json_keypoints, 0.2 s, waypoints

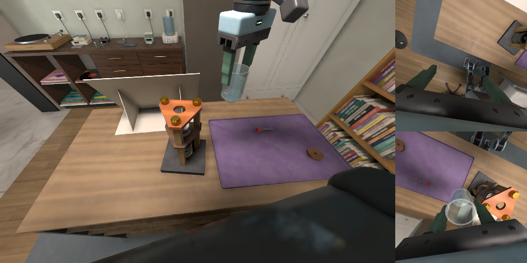R 482 -194 343, -1 0 -100, -42 91 0, 59. L 330 300 383, 0 0 -100, 0 -100 0, 110. Base. Camera 197 -20 503, 62 -17 -76, -26 -97 0
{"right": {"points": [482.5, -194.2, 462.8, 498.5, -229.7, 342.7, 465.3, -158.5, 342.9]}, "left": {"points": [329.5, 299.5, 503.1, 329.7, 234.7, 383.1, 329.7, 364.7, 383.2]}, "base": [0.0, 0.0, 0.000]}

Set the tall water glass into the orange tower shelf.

{"right": {"points": [485.1, -146.9, 480.5, 498.1, -178.7, 360.5, 472.3, -115.2, 360.5]}, "left": {"points": [329.1, 299.7, 503.2, 329.1, 234.7, 383.1, 329.1, 364.7, 383.2]}, "base": [-0.8, -0.1, -0.001]}
